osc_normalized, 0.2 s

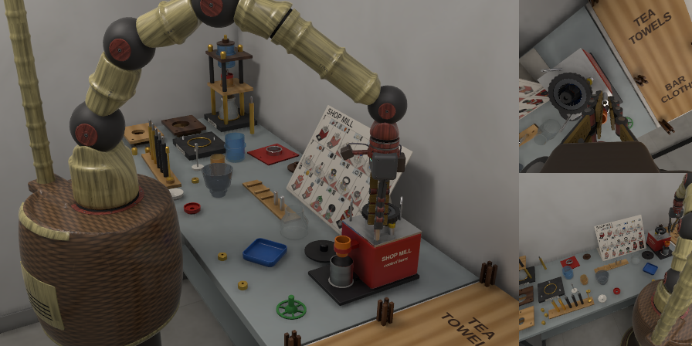R 386 -571 200, 0 0 -100, -77 -63 0, 11. Camera -686 -1222 907, 65 62 -43, 69 -73 -2

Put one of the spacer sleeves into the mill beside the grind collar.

[-0.001, 0.004, -0.025, 0.000, 0.000, 0.000, 0.88]
